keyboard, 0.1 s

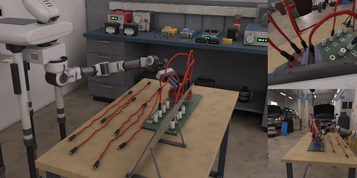R 245 609 1666, 60 47 -65, -73 -1 -68, 14. Base. Camera 1566, 0 35 94, 100 0 0

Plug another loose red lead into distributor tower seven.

> f3 x14
